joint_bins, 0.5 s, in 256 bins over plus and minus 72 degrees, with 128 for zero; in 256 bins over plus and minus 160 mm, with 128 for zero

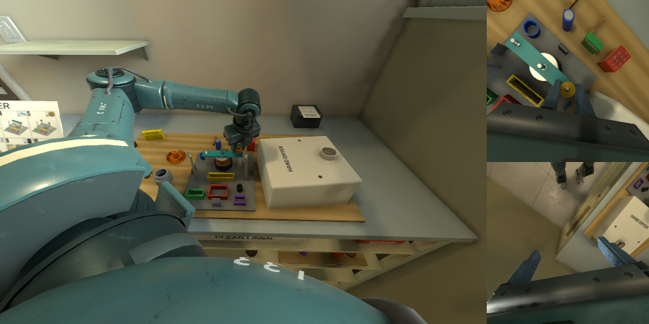R joints 153 27 -120 86 -37 100 -131, 392 -142 434, 0 0 -100, 0 100 0, 110. L joints 103 69 -110 112 -107 89 115, 435 390 109, 12 32 -94, 94 -34 1, 28. Torso joints 499. Base. Head 42 43. Camera 91 55 485, 54 49 -68, 67 -74 0

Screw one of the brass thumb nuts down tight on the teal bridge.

128 128 128 128 128 128 128 255 127 128 128 128 127 127 129 51 128 128 128 128 128 128
